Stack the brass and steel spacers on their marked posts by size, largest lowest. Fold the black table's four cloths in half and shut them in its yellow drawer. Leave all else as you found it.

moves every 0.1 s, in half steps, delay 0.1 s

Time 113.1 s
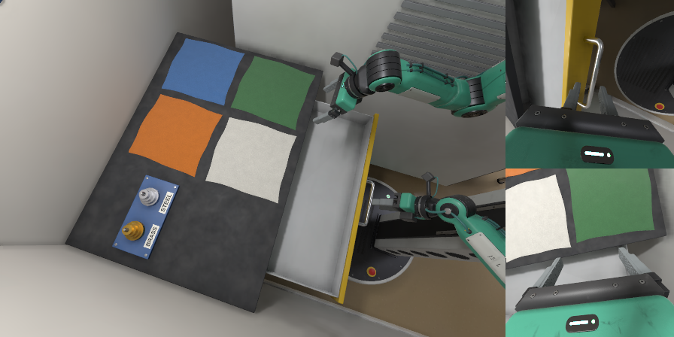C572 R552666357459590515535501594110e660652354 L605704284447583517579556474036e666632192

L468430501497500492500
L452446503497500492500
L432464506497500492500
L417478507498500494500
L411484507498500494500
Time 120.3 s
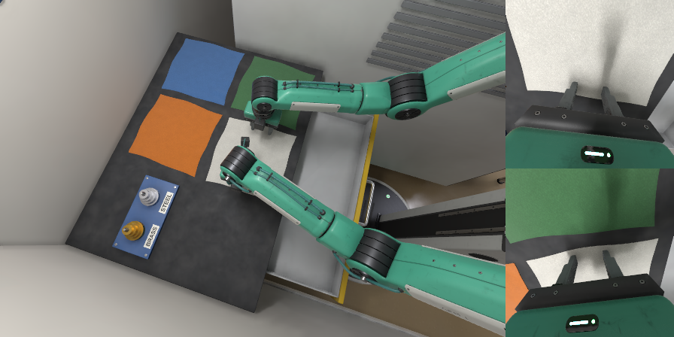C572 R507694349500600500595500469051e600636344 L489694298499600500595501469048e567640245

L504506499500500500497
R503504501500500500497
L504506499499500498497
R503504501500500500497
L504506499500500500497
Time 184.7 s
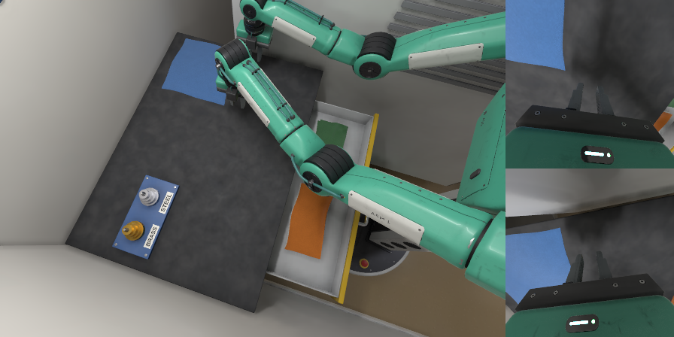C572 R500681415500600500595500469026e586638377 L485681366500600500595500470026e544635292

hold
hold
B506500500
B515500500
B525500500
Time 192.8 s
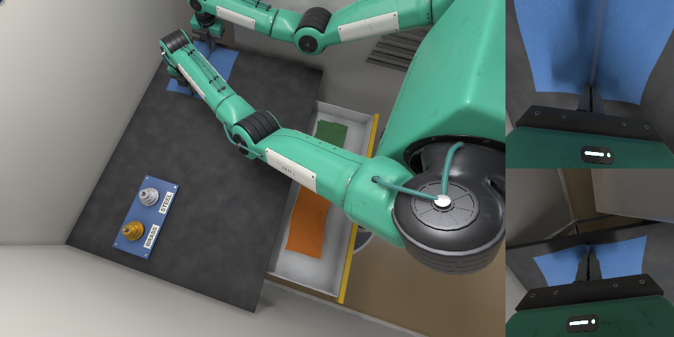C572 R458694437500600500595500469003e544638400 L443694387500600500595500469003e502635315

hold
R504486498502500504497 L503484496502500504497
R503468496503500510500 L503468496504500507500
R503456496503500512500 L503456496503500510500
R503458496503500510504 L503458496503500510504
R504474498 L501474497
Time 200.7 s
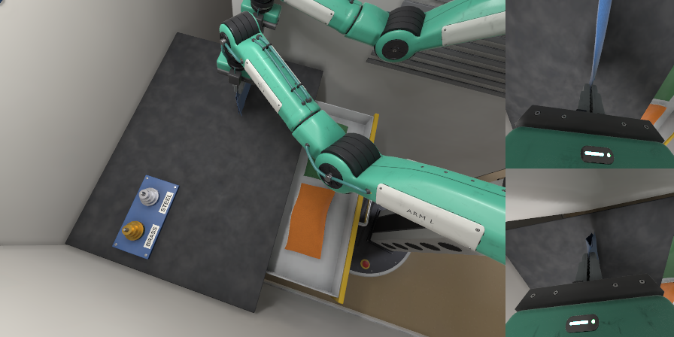C572 R502661415493600502595508469003e591618376 L487661366493600502595508469003e547614290

hold
hold
hold
hold
hold
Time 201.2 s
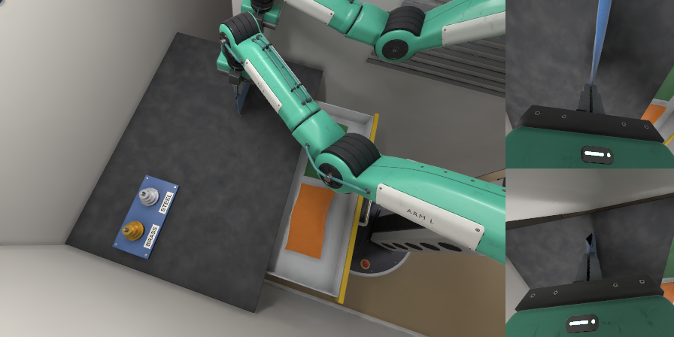C572 R502661415493600502595508469003e591618376 L487661366493600502595508469003e547614290

hold
hold
hold
hold
hold
hold
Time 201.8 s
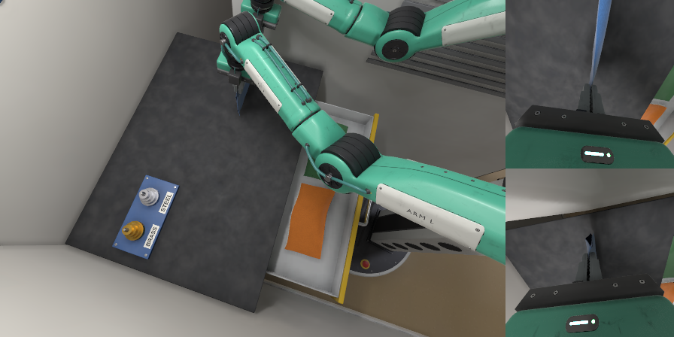C572 R502661415493600502595508469003e591618376 L487661366493600502595508469003e547614290

hold
hold
R513498489501500502500 L513498489501500502500
R524498481502500504500 L524498481502500504500
R538498472503500505500 L538498472503500505500
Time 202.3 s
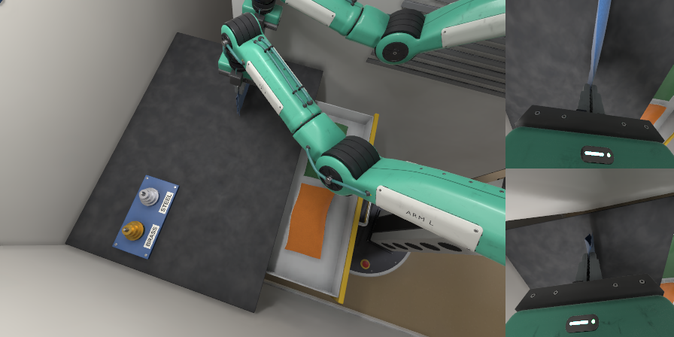C572 R504661414492600502595508469003e593619375 L488661365492600503595509469003e548616289

R546496466502500508500 L546498466502500508500
R552498461503500510500 L553500463503500510500
R554500460503500510500 L557500461503500510500
R556500459502500508500 L556500459503500510500
R556500459502500508500 L554500460502500508500
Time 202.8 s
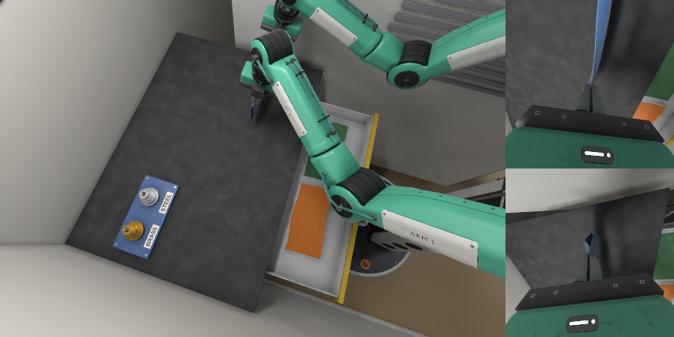C572 R517661405483598505594517469003e606634366 L501661355483598506594518469003e557631277

R556500459504500509500 L556500459502500508500
R556500459504500509500 L556500459503500510500
R557500458503500510500 L558500460503500510500
R557500458503500510500e563530469 L557500458502500508500
R556500459503500510500 L556500459504500509500
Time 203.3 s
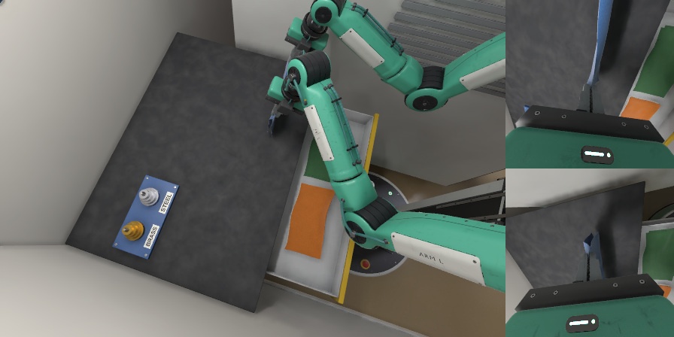C572 R532661394474596508591527470003e623645356 L517661344475596508592527470003e568642264

R557500461503500510500 L557500461504500509500
R557500461503500510500 L557500461503500510500
R556500459503500510500 L556500459503500510500e542520455
R556498459502500508500 L556500459503500510500
R556500459502500508500 L555500462502500508500
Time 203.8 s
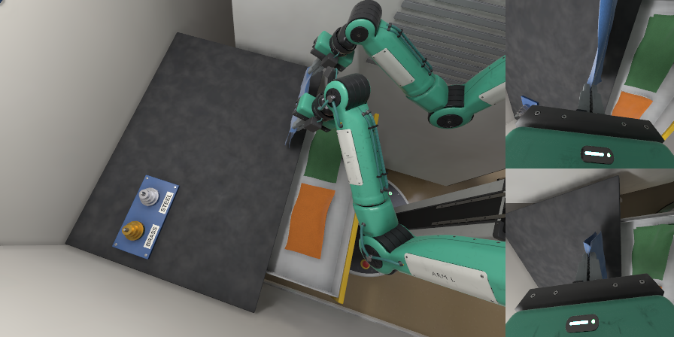C572 R547662383465593511589536471003e642651345 L532661334466593512589536471003e580649250

R551506464503500510500 L551506464502500508500
R544514467504500509500e572504473 L546514466503500510500
R536526473503500505500 L538526472
R530538479 L527538478
R519552484 L517552485
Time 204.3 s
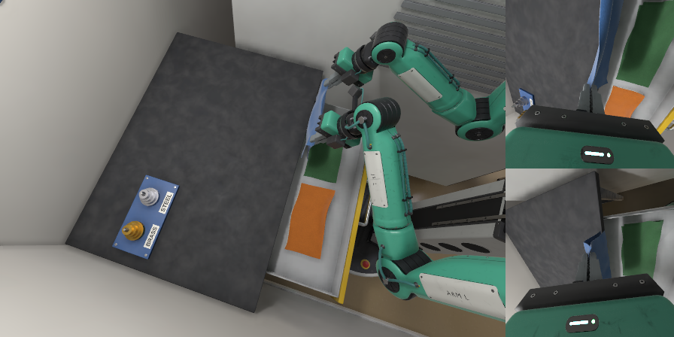C572 R559666375459590513586543472003e660653337 L544666325459590513586543472003e589652236

R510562488 L512562488499500498500
R506566490499500498500 L508566489
R509566491 L509568491499500498500
R513566489499500498500e522500500 L511566490499500498500
R519564488498500496500 L519562488500500496500
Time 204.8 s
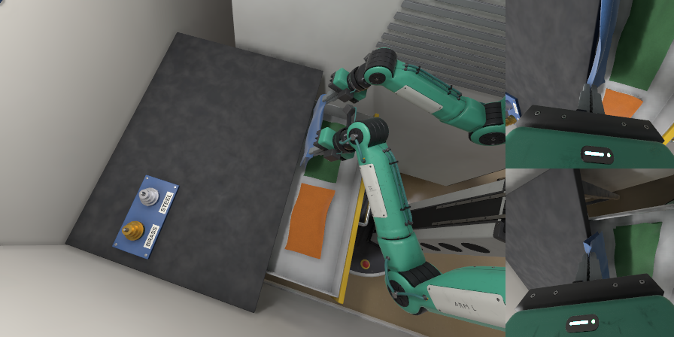C572 R562684372461591513586541472003e668652333 L546683322461591512587541471003e594652229

R531558487497500495500 L531558487499500494500
R541552484499500494500 L541554484499500494500
R547550481498500492500 L547550481498500492500
R548550481497500490500 L551548481497500490500
R549548482497500490500 L551548481496500491500
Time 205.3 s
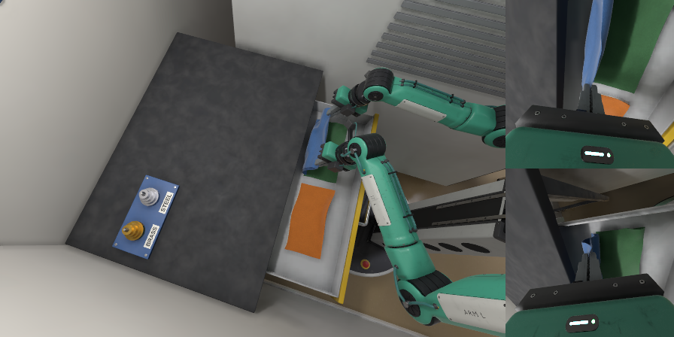C572 R571699368467594511589535471003e677651330 L556699318467594511589535471003e600653223

R551548481497500490500 L550548480496500491500
R553548481496500488500e530492498 L550548480496500488500
R550548480496500488500 L551548481496500488500
R545544482495500489500 L546542484496500488500
R539538485496500491500 L539536485497500490500
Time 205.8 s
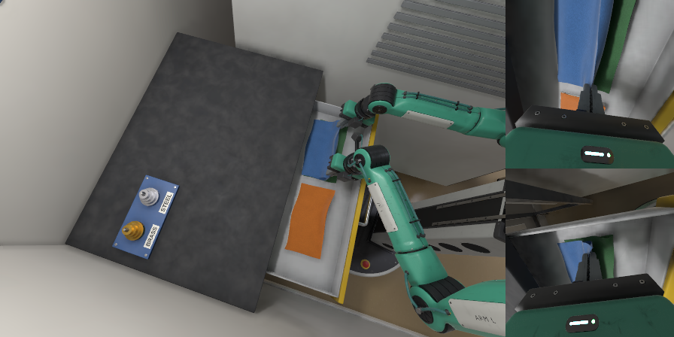C572 R585713362476597508592525470003e685649328 L569713313476597507592525470003e607652220

R530528489498500492500 L530528488498500492500
R521516492499500494500 L522518491
R511508495 L513508496499500498500
R505502497 L505502497499500498500
hold
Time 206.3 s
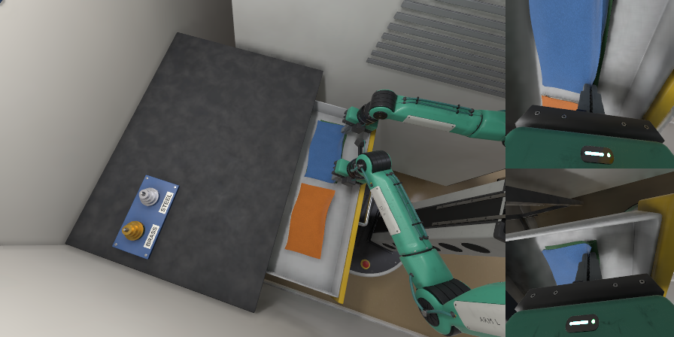C572 R590719360481598506593520469003e687648327 L575718311481598506593520469003e610652219

L500498500
hold
hold
hold
L503498501
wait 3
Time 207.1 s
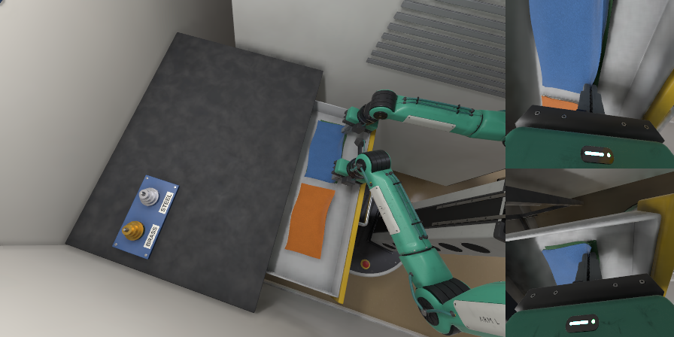C572 R590719360481598506593520469003e687648327 L575718311481598506593519469003e610652219

R502498499500500500524 L500498500500500500523
hold
L502500499
hold
hold
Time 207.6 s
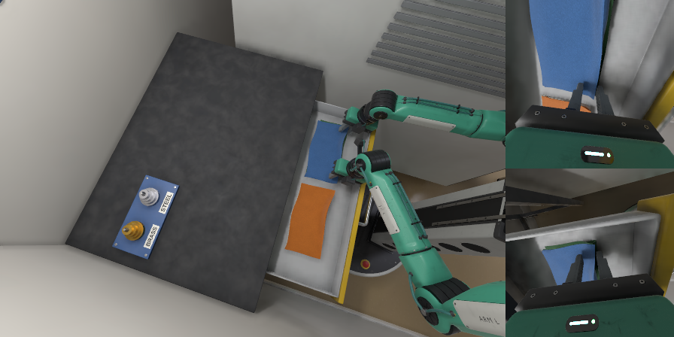C572 R590719360481598506593520469027e687648327 L575718311482598506593519469026e610652219

hold
hold
hold
R503500501
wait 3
R504490498 L505490497
R507480496 L507480496
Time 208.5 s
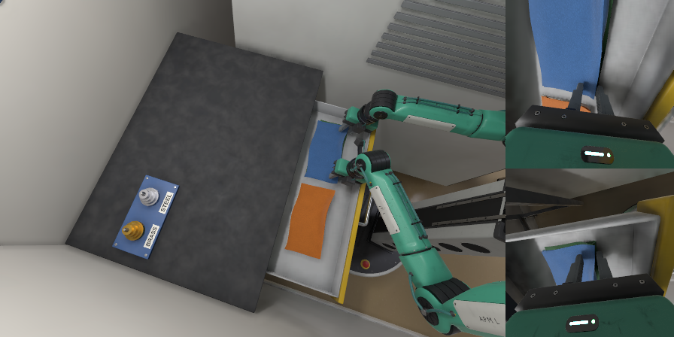C572 R591719361482598506593519469027e687648327 L575718311482598506593519469026e610652219

R509470496 L509468496
R507460496 L507460496
R500454500 L500456500
R493456504 L492456502
R492466502e496502506 L492466502
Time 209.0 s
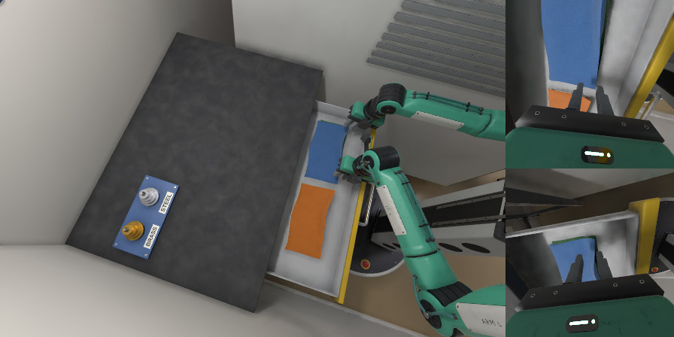C572 R592709360481598506593520469027e689647325 L576709311481598506593519469026e611652218

R496478500e499502507 L495478503
R500490500e499502503
R501496502 L502496499
hold
hold
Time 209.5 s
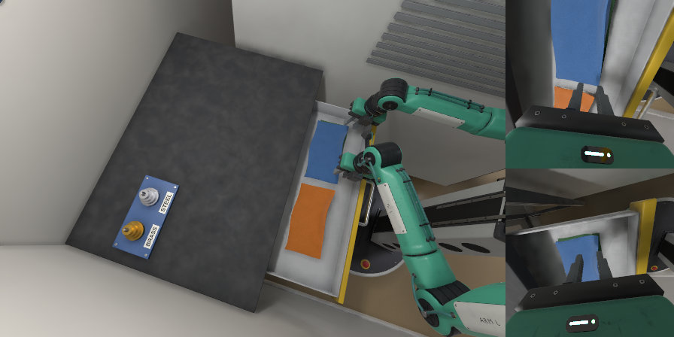C572 R591705361481598506593520469027e689648326 L575705311482598506593519470026e610652218

R500492500501500502500 L505484497502500504512
R500482500 L510466493502500508500
R500474500502500504500 L514450488504500512500
R500470500500500504500 L521444483504500513500
R498464501500500504500 L533452472504500513500
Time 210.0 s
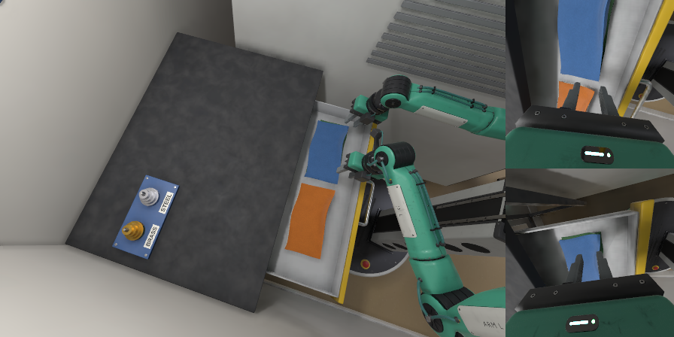C572 R590701361479598507593522470027e689647326 L577696309475597508592526470038e611651215

R498462501503500505500 L542466464505500515500
R497460499503500505500 L554482456506500517500
R497460499503500505500 L562492449506500517500
R496460502503500505500 L565496446504500518500
R496462502501500506500 L563498447504500518500
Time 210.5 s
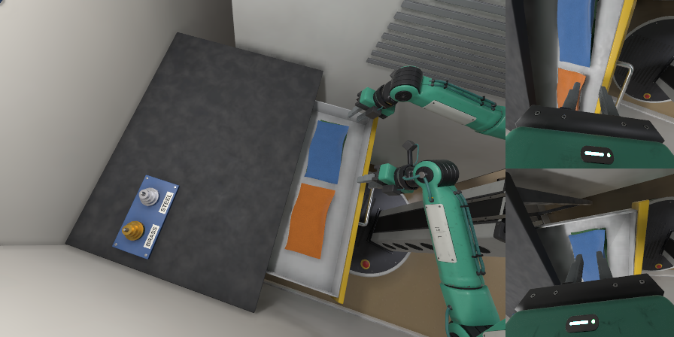C572 R589691361475596509592527470027e690647325 L591690298461591513587541472038e620646200

R496462502500500504500e501500506 L560504450506500517500
R497462504502500504500 L557512454505500515500
R497462504503500505500 L551532459504500513500
R496462502501500506500 L542550468503500510500
R496464502500500504500 L526556480501500506500
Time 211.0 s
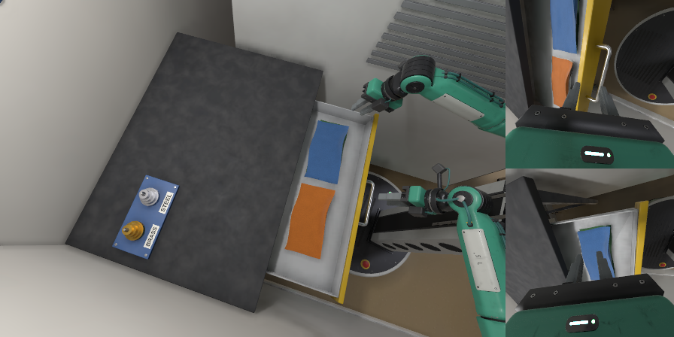C572 R588680362470595510590532471027e690647325 L606695285448584517580554474038e628637185

R496470502502500504500 L507554492
R498478501 L496544500501500502500
R500486500501500502500 L492530502
R500492500 L496516500
hold
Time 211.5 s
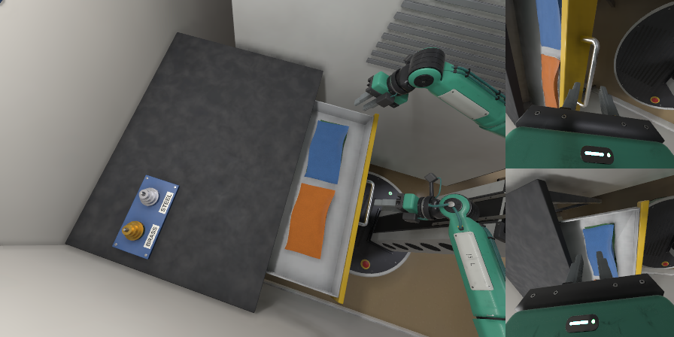C572 R588674362467594511589534471027e689647324 L606707284446582518578557474038e628637185

R500498500
hold
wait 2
L496506502
L491512504
L485520505
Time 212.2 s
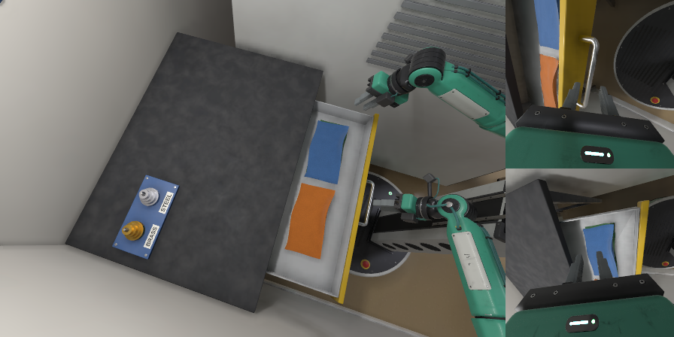C572 R588674362467594511589534471027e689647324 L606708284446582518578557474038e628637185

L481526507
L479530508
L479528508
L485522505
L491512504
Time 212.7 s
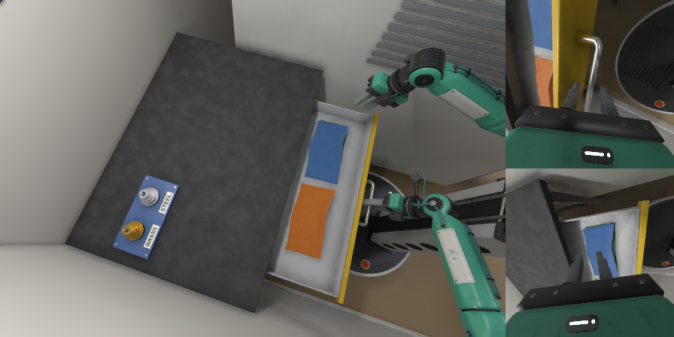C572 R587674362467594511589534471027e689647324 L601715286446582518578557474038e625639188

L496506502
hold
hold
hold
L502498499500500500462
hold
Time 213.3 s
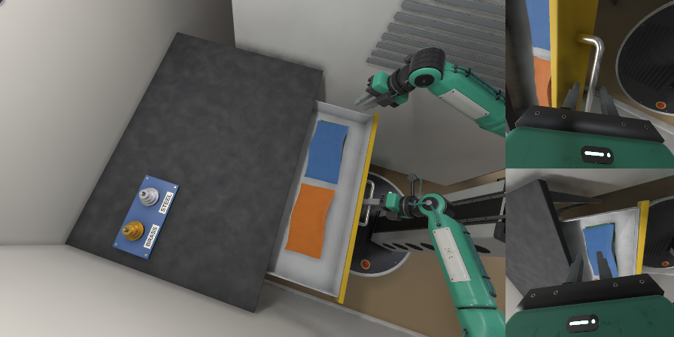C572 R587674362467594511589534471027e689647324 L600717286446582518578557474038e624640189

hold
hold
hold
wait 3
L493498504
L483498506
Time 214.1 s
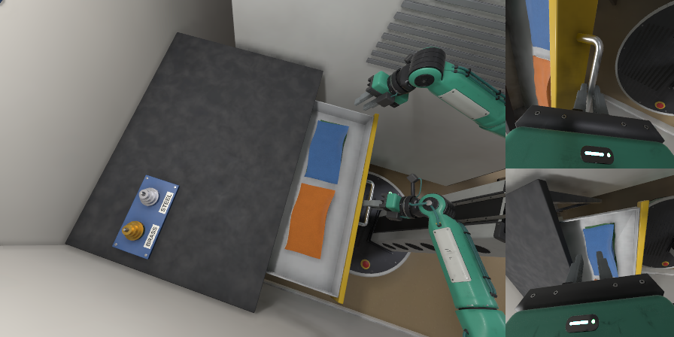C572 R588674362467594511589534471027e689647324 L600717286446583518579556475012e624640189

L470498511
L460498513
L448498517
L441498520
L437498522e461514517
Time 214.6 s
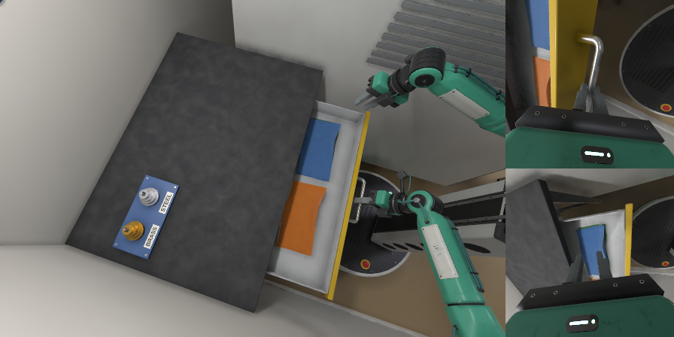C572 R588674362467594511589534471027e689647324 L591717289447583518579556475012e620642191

L435498523
L434500524
R501500502 L435500523
L437500522
L435500523
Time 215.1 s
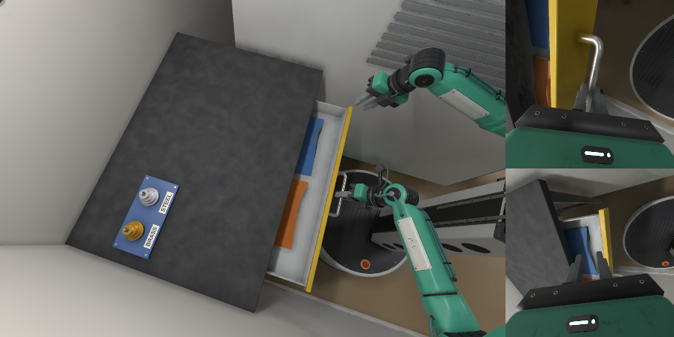C572 R588674362467594511589534471027e689647324 L574717294447583517579556475012e611645196

L435500523
L435500523
L435500523
L436500525
L438500524
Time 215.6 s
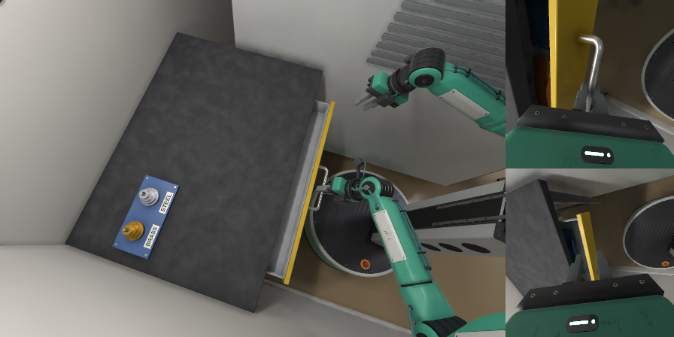C572 R588674362467594511589534471027e689647324 L557716300447583517579556475012e602647201

L442500522
L448500521
L453500519
L461500517
L470500515
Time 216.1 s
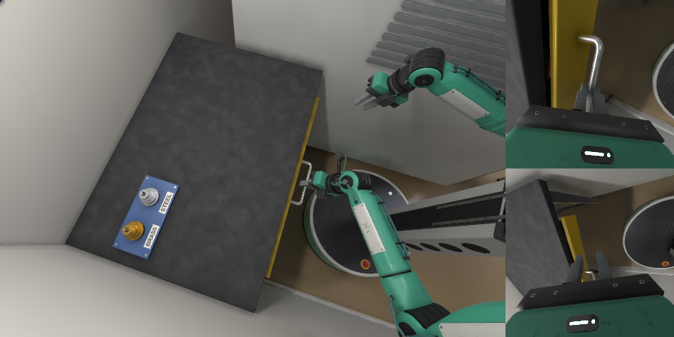C572 R587674362467594511589534471027e689647324 L543716304447583517579556475012e594648207

L477500512e478500511
L483500511e481500507
L487500509
L493500508
L495500507
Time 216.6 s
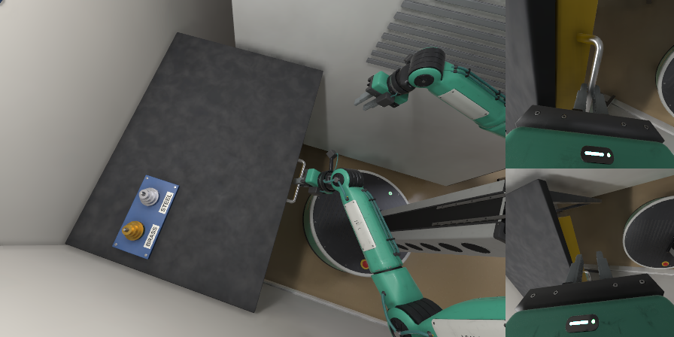C572 R587674362467594511589534471027e689647324 L538716306447583517579556475012e590649209

hold
hold
L492500506
L488500508
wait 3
L490500507501502502524
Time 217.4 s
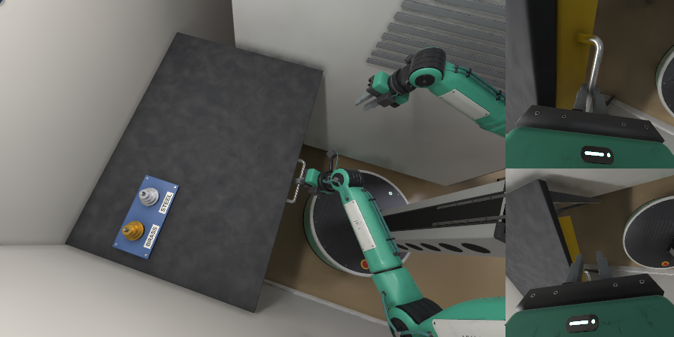C572 R588674362467594511589534471027e689647324 L538716306447583517579556475012e589649209

L492500506
L503502501
L509498496
hold
L505498497
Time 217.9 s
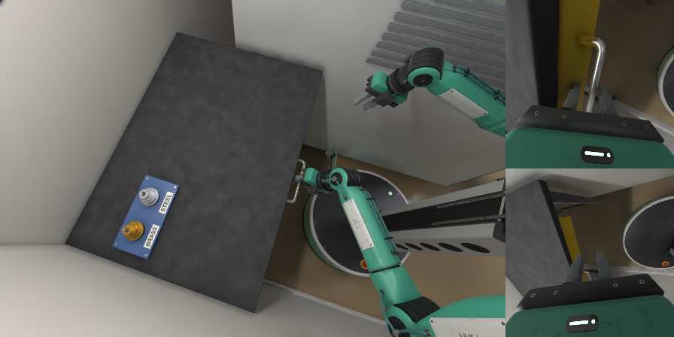C572 R587674362468594511589534471027e689647324 L537716306447583518579556474036e589648209

hold
L502498499
L507488496
L517476494
L525464492
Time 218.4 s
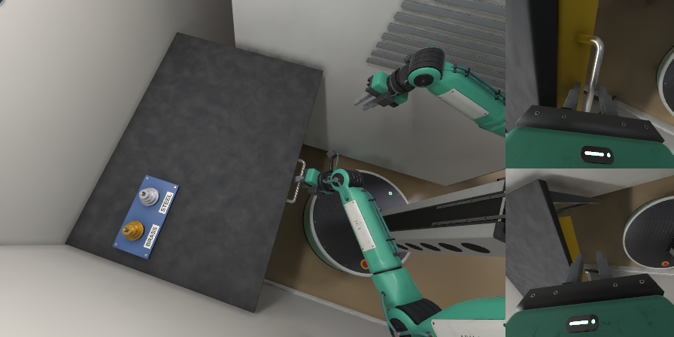C572 R587674362467594511589534471027e689647324 L538715306446583518578556474036e590648208

L529456490
L530454489
L529458490
L518474496
hold
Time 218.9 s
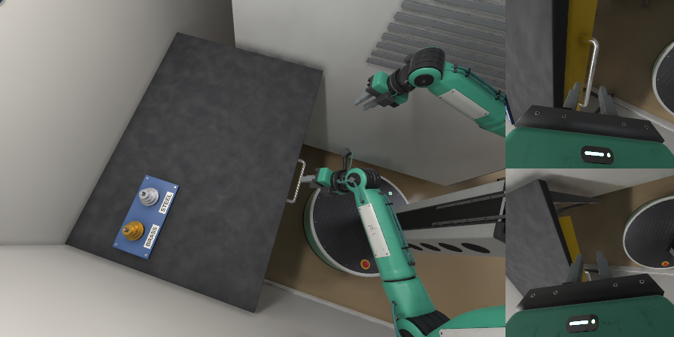C572 R587674362467594511589534471027e689647324 L546705303447583518579556474036e593647203

hold
hold
R502498499500500500540 L510486497500500500540
R502498499500500500540 L519472493500500500540
R502498499500500500540 L529456486499500498540
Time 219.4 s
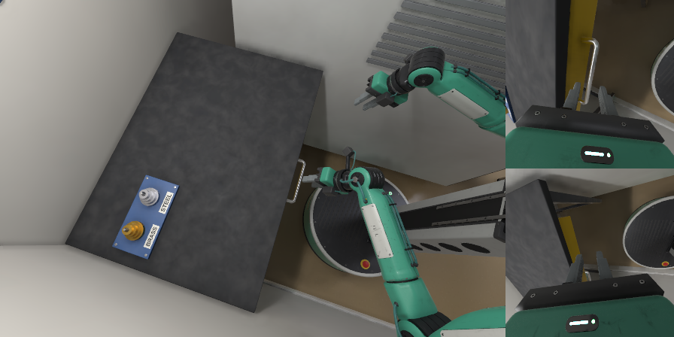C572 R587674362468594511589534471030e689647324 L547703303447583518579556474037e594647203

R502500499500500500540 L534446479498500496540
R502500499500500500540 L535442472496500493533
L535446463496500488500
L533446459496500487500
L531448460496500487500
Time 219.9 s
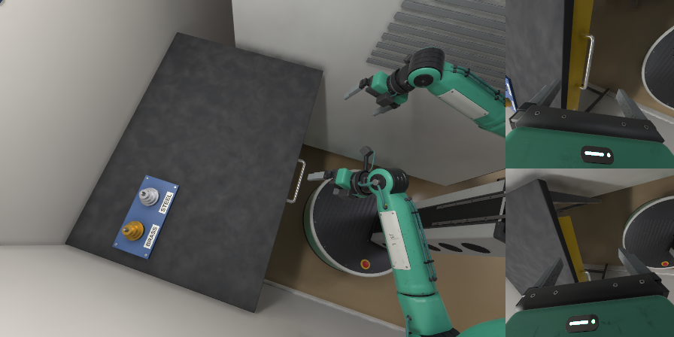C572 R587674362468594511589534471110e689647324 L555689296452586516582551473110e596645196

L524460468495500489500
L515476481496500493500
L507488492
L504496498
hold
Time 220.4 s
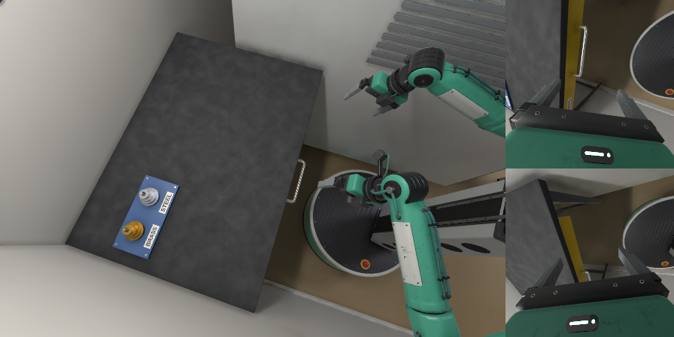C572 R587674362468594511589534471110e689647324 L561680289459590514586543472110e597642191

hold
hold
hold
hold
L502498499
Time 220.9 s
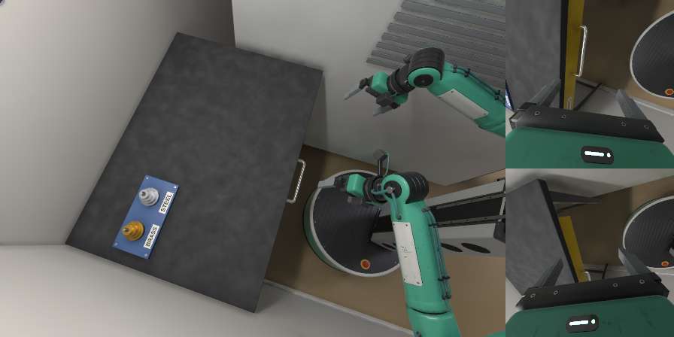C572 R587674362468594511589534471110e689647324 L561680289459590514586543472110e597642191

hold
hold
hold
hold
hold
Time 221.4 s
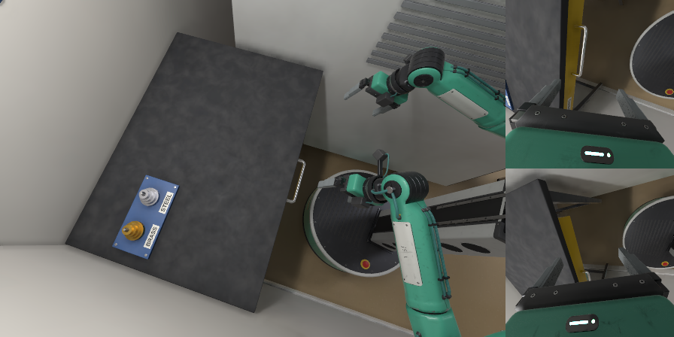C572 R587674362468594511589534471110e689647324 L561680289459590514586543472110e597642191

done
